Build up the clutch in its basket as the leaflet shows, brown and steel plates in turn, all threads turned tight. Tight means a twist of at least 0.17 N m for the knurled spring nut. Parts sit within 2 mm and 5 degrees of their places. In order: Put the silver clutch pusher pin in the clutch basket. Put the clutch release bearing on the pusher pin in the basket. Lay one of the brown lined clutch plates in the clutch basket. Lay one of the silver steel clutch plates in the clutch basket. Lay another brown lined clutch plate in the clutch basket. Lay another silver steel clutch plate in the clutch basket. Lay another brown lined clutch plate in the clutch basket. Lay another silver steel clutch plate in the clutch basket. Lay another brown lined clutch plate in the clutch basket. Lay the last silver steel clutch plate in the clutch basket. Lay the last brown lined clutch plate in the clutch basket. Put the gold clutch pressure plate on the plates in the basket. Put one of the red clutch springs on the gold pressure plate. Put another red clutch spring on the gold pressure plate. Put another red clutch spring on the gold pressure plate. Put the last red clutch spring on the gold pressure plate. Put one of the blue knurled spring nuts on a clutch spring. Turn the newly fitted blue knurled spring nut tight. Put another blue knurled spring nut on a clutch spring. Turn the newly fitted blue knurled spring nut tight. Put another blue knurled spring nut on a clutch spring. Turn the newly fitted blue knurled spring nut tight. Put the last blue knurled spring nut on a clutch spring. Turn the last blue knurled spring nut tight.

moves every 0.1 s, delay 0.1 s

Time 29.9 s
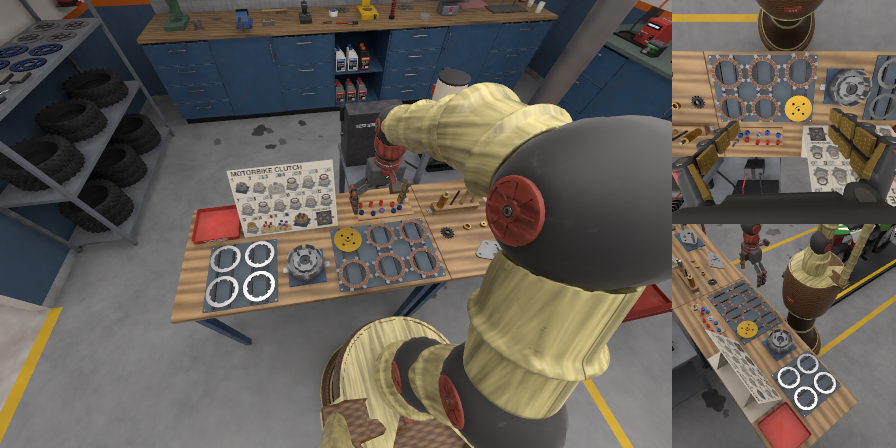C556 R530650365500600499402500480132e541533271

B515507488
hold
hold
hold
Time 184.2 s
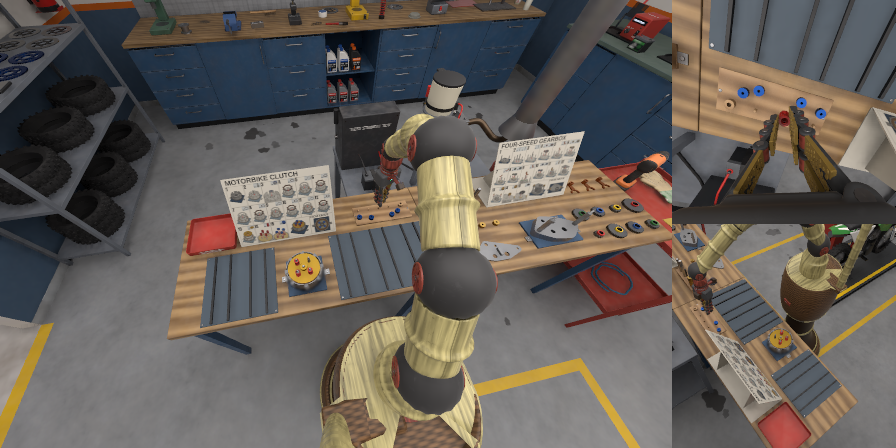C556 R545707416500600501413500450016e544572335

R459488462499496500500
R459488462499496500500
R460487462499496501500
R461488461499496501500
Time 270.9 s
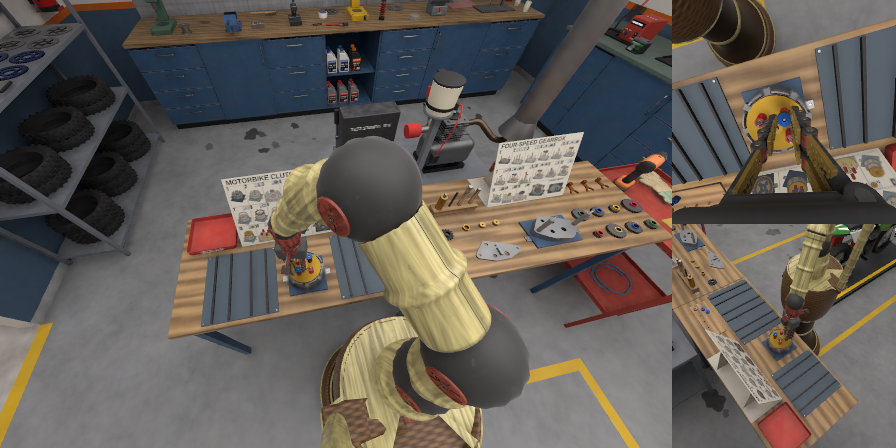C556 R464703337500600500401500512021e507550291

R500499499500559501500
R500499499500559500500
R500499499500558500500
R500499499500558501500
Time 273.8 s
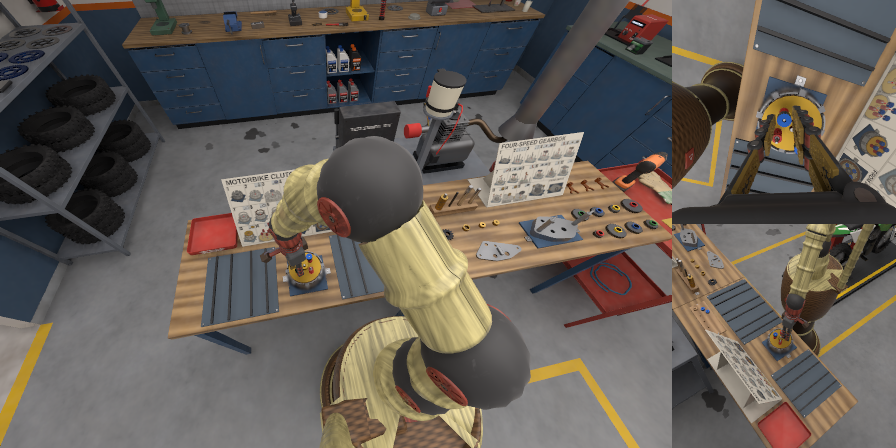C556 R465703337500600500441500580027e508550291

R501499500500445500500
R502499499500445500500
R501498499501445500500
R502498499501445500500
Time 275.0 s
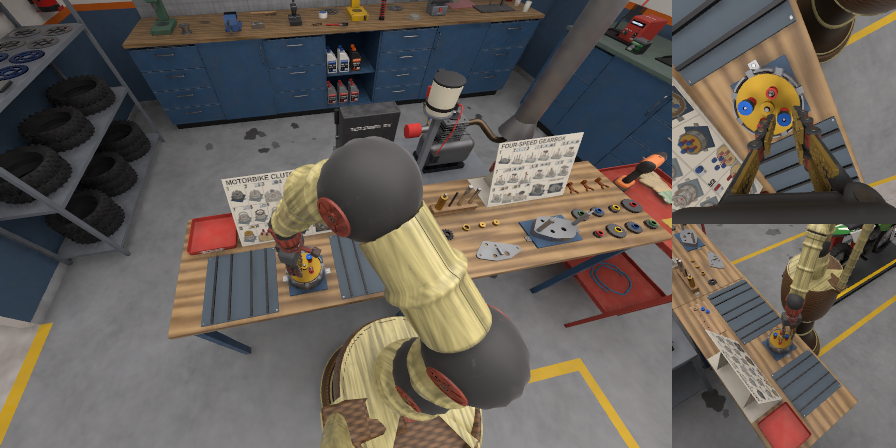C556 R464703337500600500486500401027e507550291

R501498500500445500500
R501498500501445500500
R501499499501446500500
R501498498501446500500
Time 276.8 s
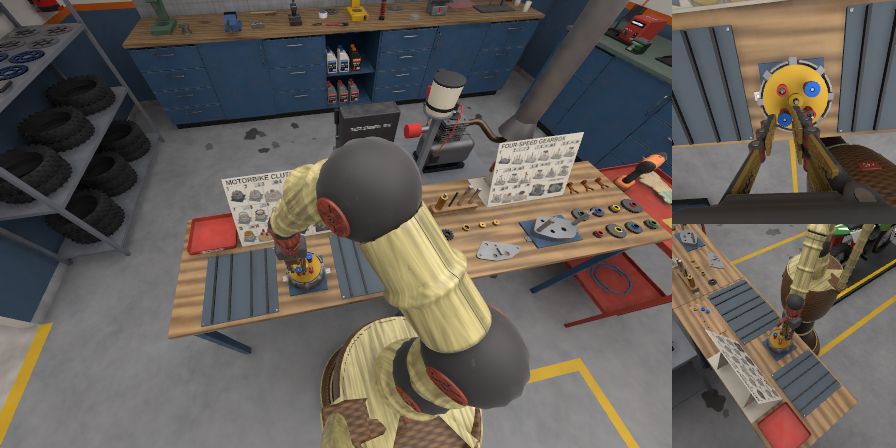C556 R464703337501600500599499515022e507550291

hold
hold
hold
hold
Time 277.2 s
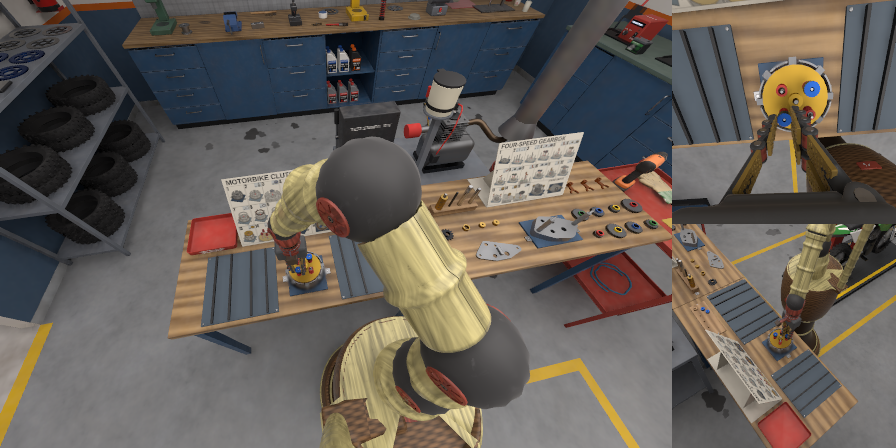C556 R464703337501600500599499515021e507550291

R501498500500512501500
R501498500500532501500
R501498500500548501500
R501499500500554501500
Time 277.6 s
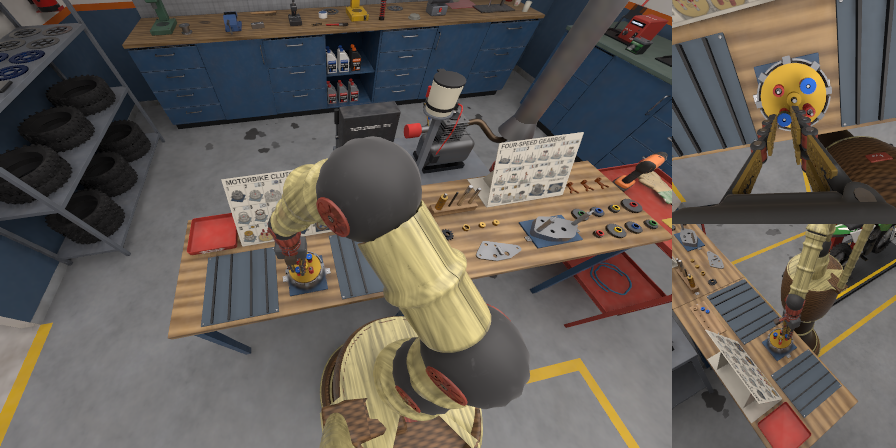C556 R464703337500600499600500495021e507550291

R501499500500555500500
R501498500500555500500
R501498500500555500500
R501499500500555500500
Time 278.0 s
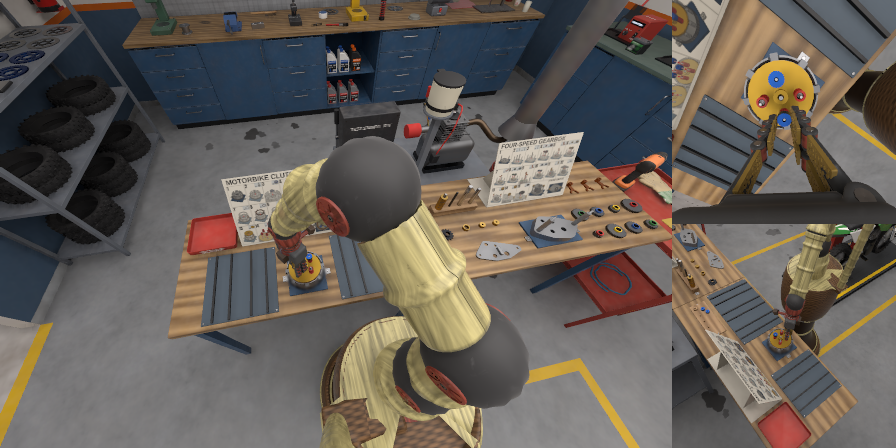C556 R464703337500600500568499426021e507550292

R501498500500555500500
R501498499500555501500
R501498499500555501500
R501498499500555500500
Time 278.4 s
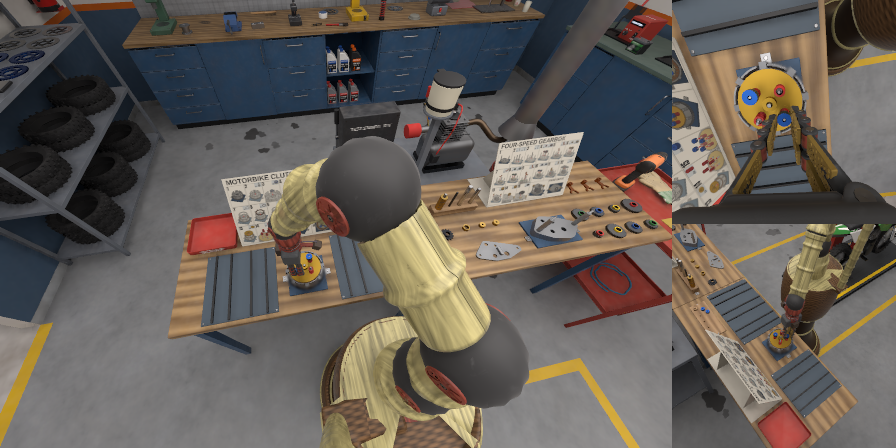C556 R464703337500600500496500400021e507550292

R501498499500555500500
R501498499500555501500
R501498499500555501500
R501498499500555501500
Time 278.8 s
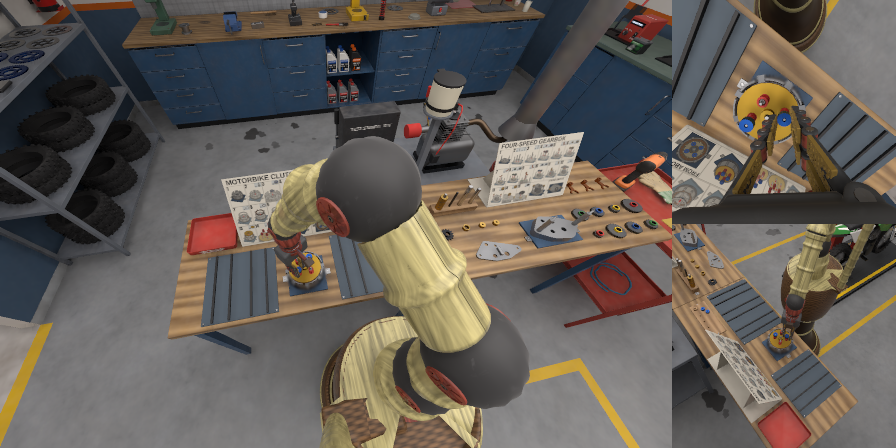C556 R464704337500600500427500431021e507550291

R501499499500556500500
R500499499500556501500
R500498499500555501500
R501498500500555501500
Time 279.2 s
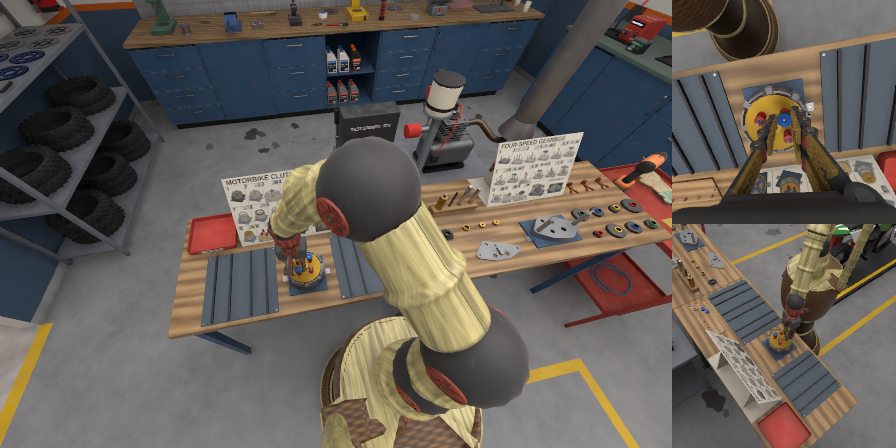C556 R464704337501600500400501503021e507550292

R501498500500556501500
R501498500500556501500
R501498500500556501500
R501498499500556500500
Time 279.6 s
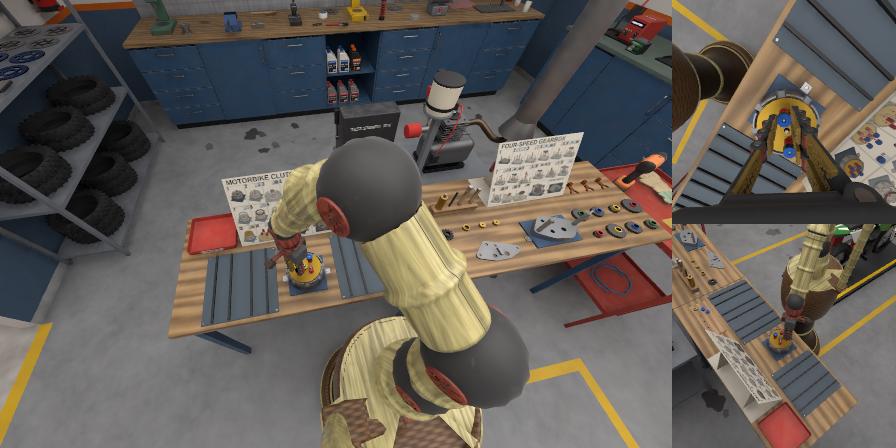C556 R464704337500600500431500572021e507550292

R501498499500556500500
R501498499500556500500
R502498499500556501500
R502498499500557500500
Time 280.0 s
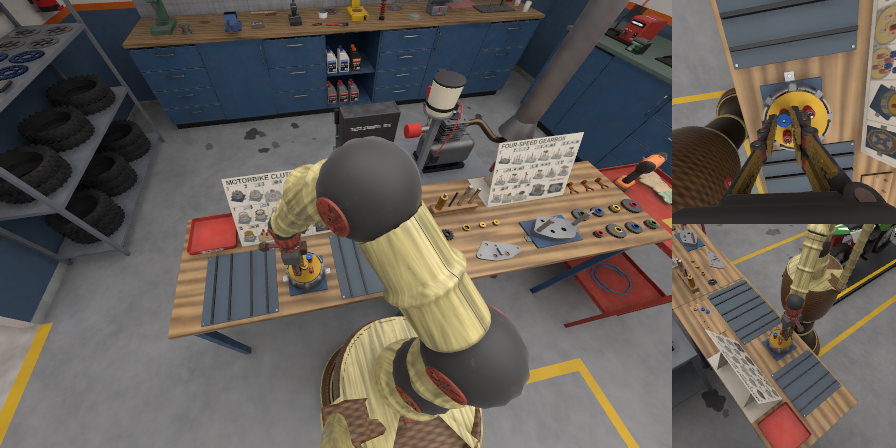C556 R464704337500600500501500600022e507550291

R500498500500544500500
R501499500500523500500
R501499499
hold
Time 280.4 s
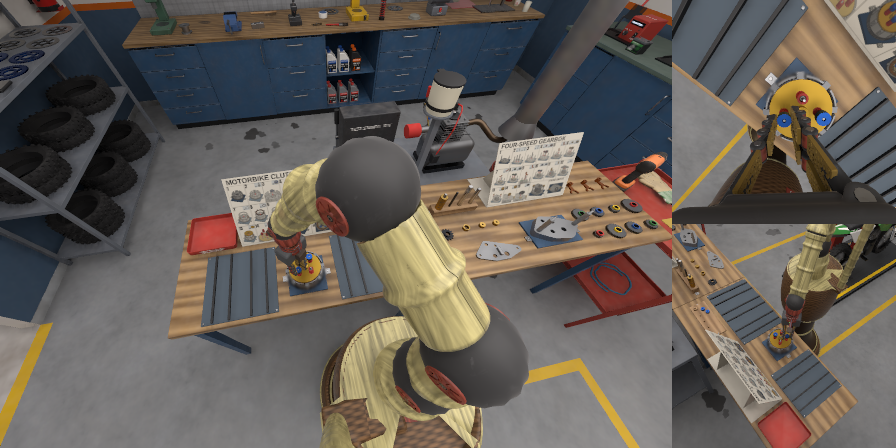C556 R464704337500600500557500582021e507550291

hold
R501499499500500500510
R501499499500500500506
hold
hold
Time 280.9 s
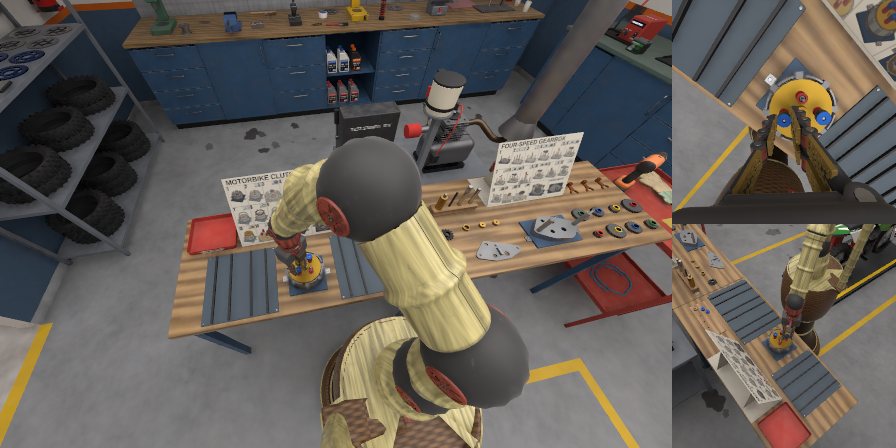C556 R464704337500600500557500582021e507550291

hold
hold
hold
R502498499
hold
hold
R501498499
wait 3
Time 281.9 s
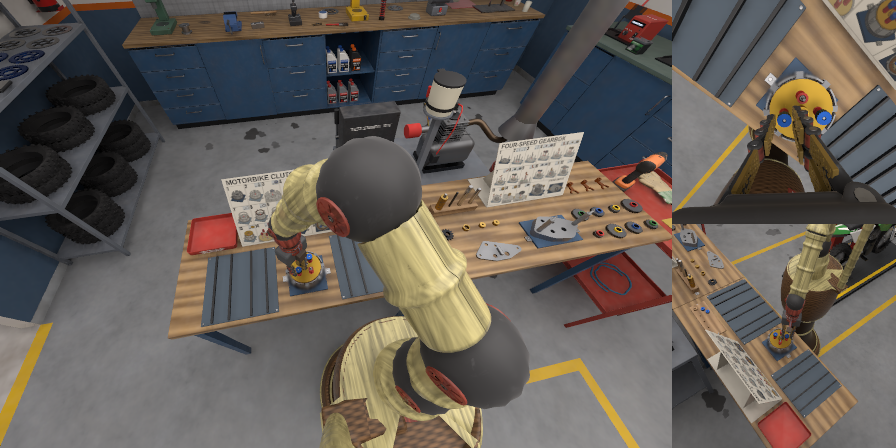C556 R464704337500600500557500582027e507550291

hold
R503488500500500500506
R508478504500499500500
R521476515500494500500
R535484526500488500500
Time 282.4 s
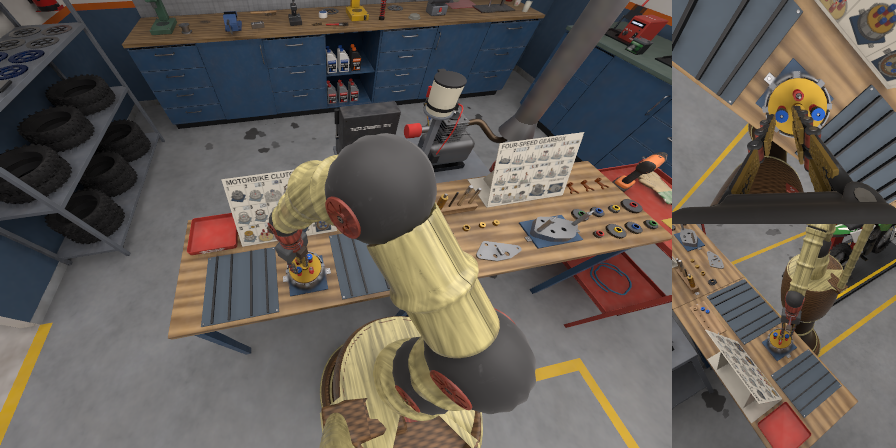C556 R466698338500600500556500583027e510548290

R543493534500483500500
R546499537500479500500
R547503536501476499500
R547504536501475499500
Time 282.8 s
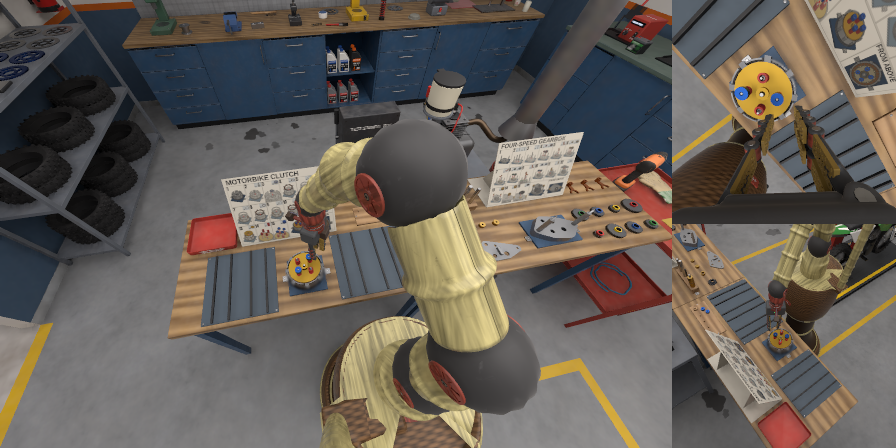C556 R483696352499600499533501594033e517546293

R546506535501473499500
R547508536501472499500
R547510536501471499500
R547511536501470499500
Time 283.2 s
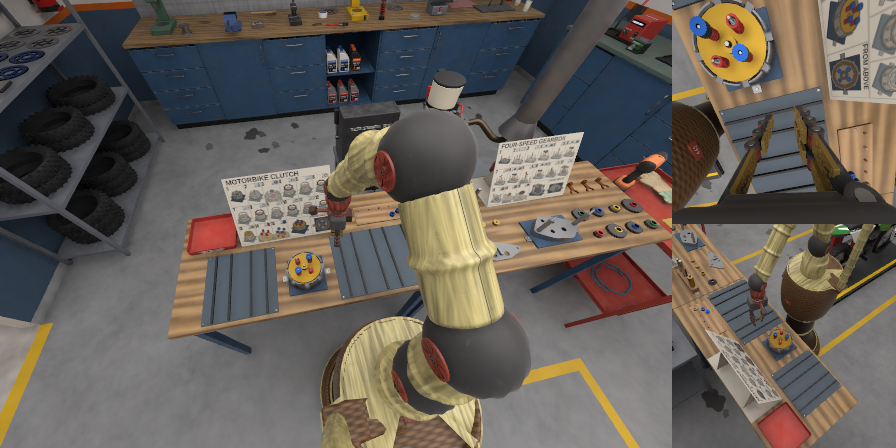C556 R501699367499600499496501600033e524549302

R546511535501469499500
R546511535501469499500
R546511536502470499500
R547511536502470499500
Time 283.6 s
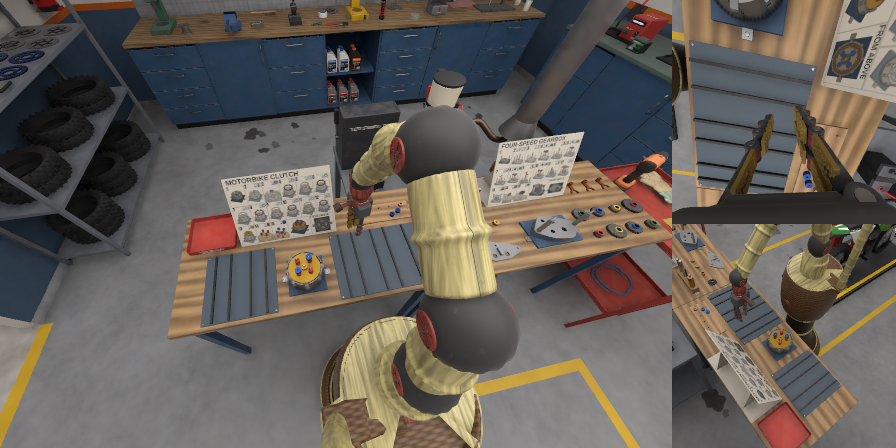C556 R519704381499600499454501589033e531554313

R547511536501470499500
R546511536501470499500
R546511536501472499500
R546511535501473499500
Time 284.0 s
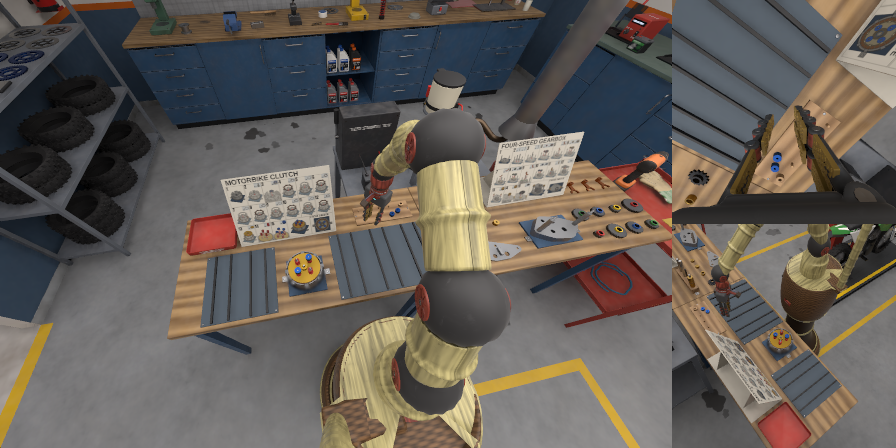C556 R538709396499600499422500562033e539562323

R546510535501475499500
R545510535501477499500
R541510532501480499500
R534511526501484499500
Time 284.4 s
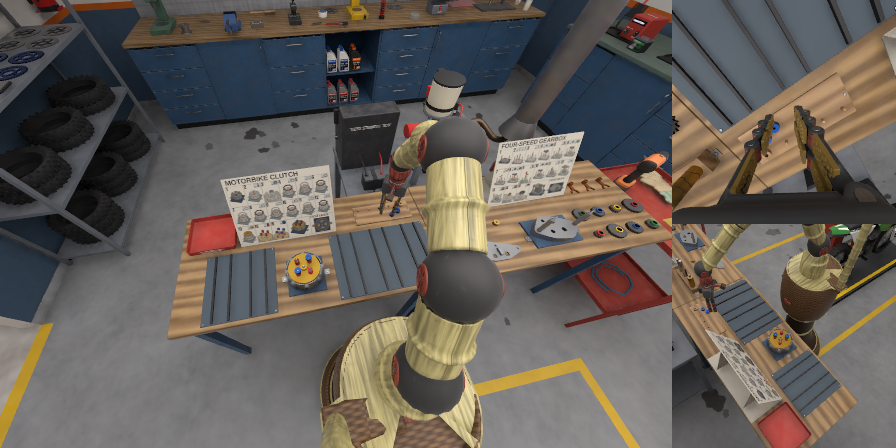C556 R556714411499600499405500532033e548571333

R521512516502489499500
R508513506501493499500
R501508501
hold
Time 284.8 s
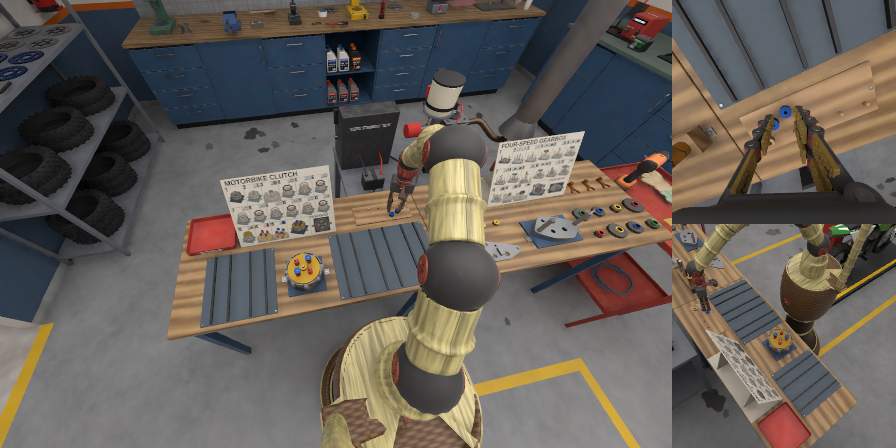C556 R564720417499600499402500518033e553579339

hold
R499498499501500500500
hold
hold
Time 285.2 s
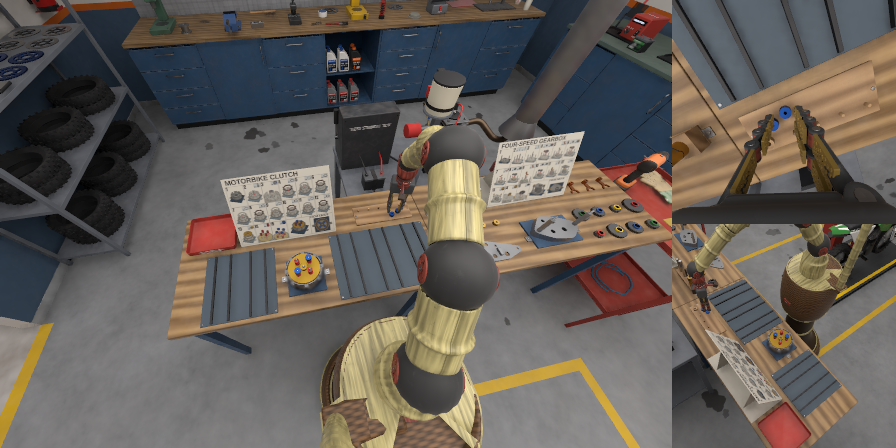C556 R564720417500600500402500518033e553580339

hold
hold
R498498498
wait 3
R499504499
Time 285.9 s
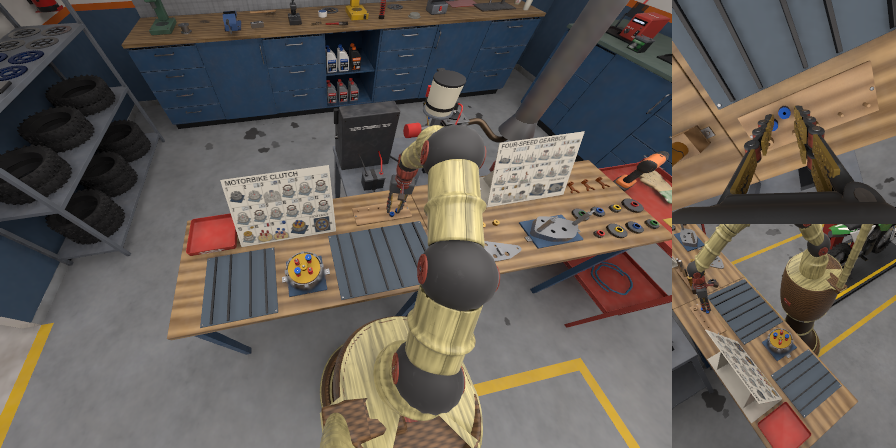C556 R563720417500600500402500518033e553579339

R499511499
R499515498
R499514499
R499511499
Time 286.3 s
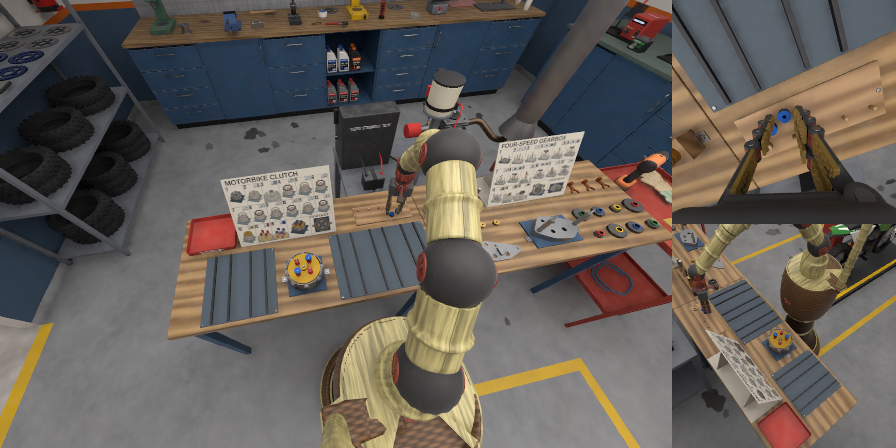C556 R563725417500600500402500518033e553582341

R499508499
R500503499
hold
hold
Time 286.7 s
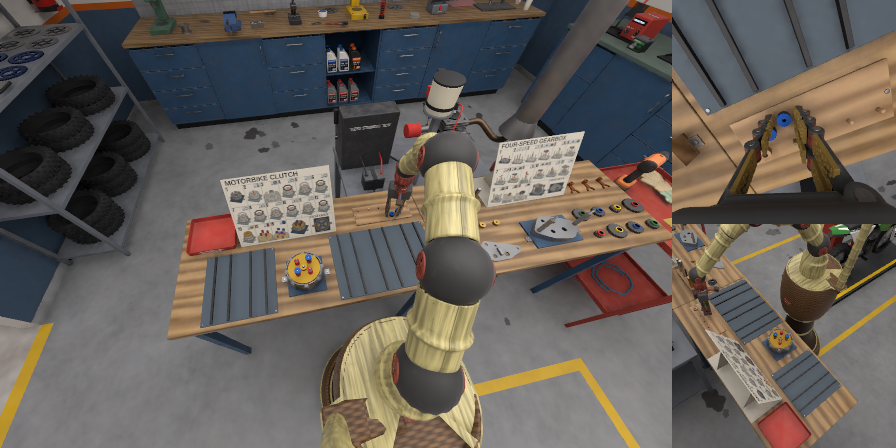C556 R563729417500600500402500518033e553585342

hold
R499498499500500500479
hold
hold
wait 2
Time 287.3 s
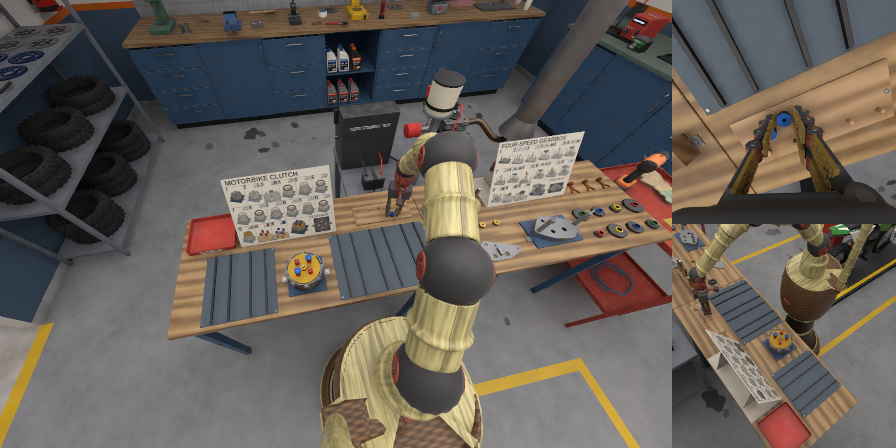C556 R563728417500600500402500518027e553585342

hold
hold
hold
R499493498
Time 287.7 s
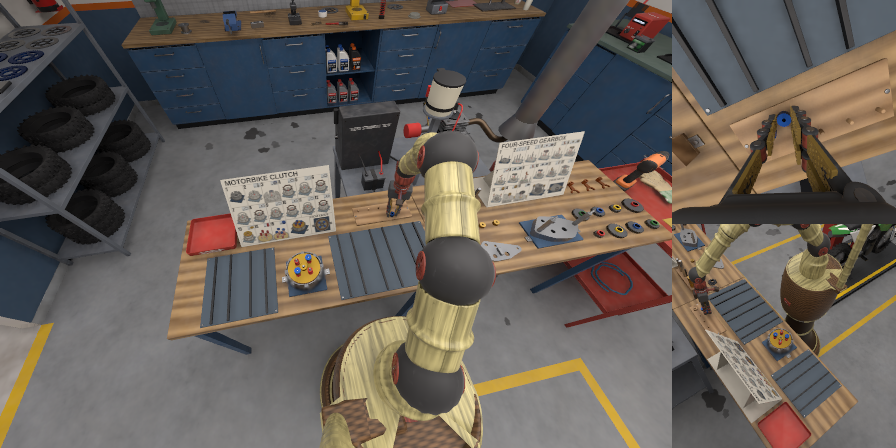C556 R563728417500600500402500518021e553585342

R500484498
R495472495500497500500
R487462490500493500500
R474464482500484499500
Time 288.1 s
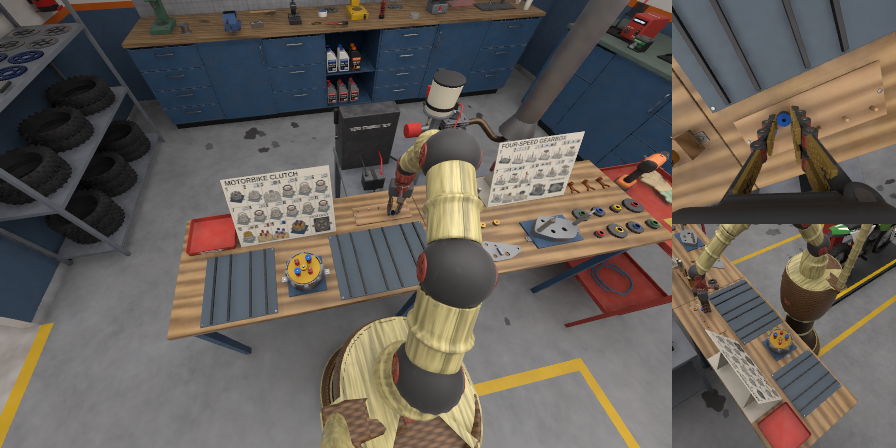C556 R563723416500600500401500516021e553581340

R463473474500473499500
R455484469499464500500
R453486469499459500500
R454487469499455500500
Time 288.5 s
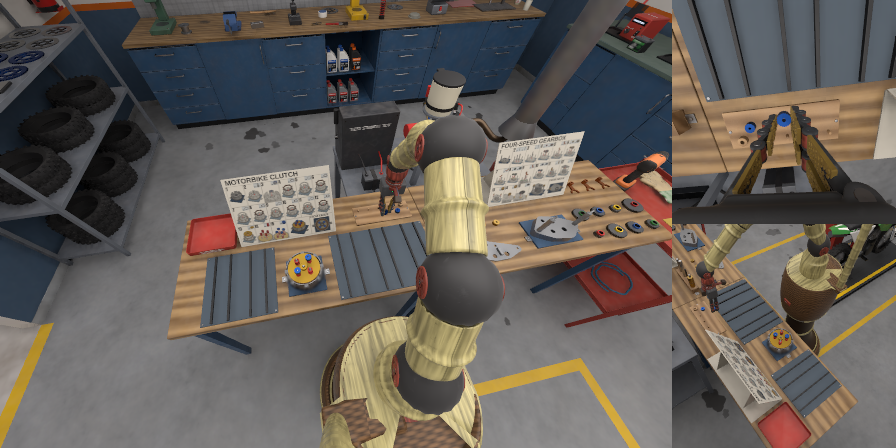C556 R550712407501600501402501482021e545569331

R455487468499451500500
R456487468499449501500
R456486469499449501500
R457487470499449501500
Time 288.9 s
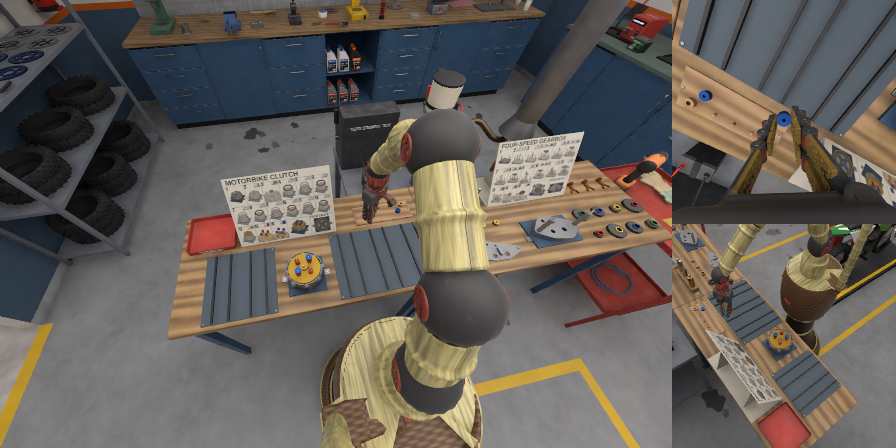C556 R531707395501600500435501424021e536561322

R458487471500448500500
R459488472500448500500
R459487472499448501500
R459488471499448501500
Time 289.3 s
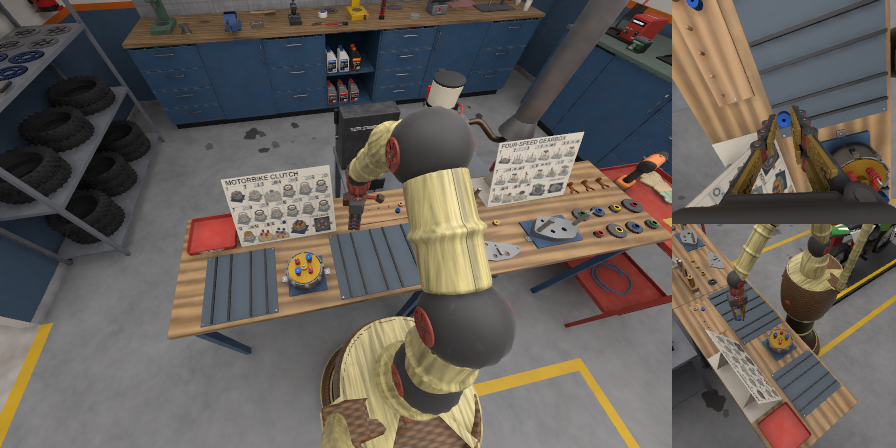C556 R514702383501600501503501400021e529555313

R459487471499448501500
R458488469499448500500
R457488469499449500500
R456490469500450501500
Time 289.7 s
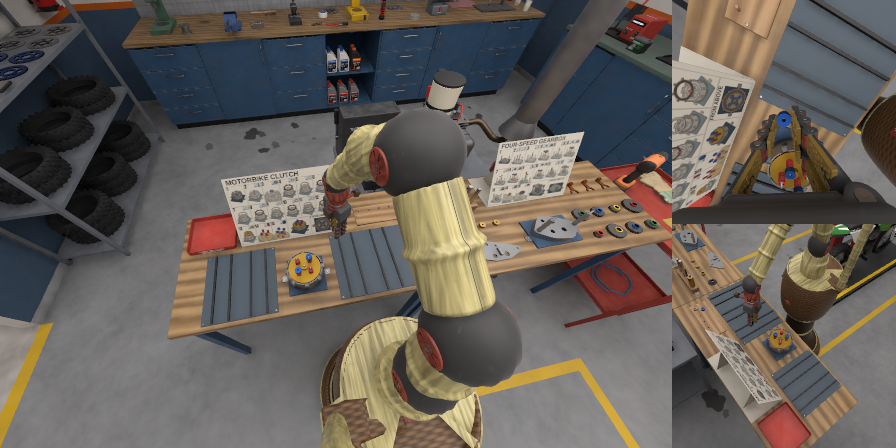C556 R497698371501600500570499428021e522551305

R455492468499451501500
R455494468499454501500
R454495468499458501500
R458499470499464501500
